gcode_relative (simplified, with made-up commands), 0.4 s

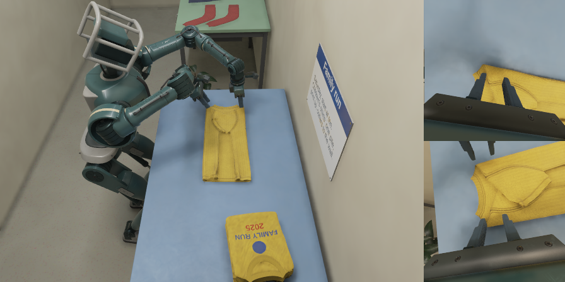R 398 152 842, 50 -1 -87, -1 -100 1, 35. L 566 148 846, 14 0 -99, -1 -100 0, 36. Base. Camera 456 -1130 1906, -2 69 -72, 100 0 -3

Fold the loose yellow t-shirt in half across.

T1 G91 G1 X1.0 Y0.2 Z-13.0
T2 G91 G1 X0.1 Y0.4 Z-15.1
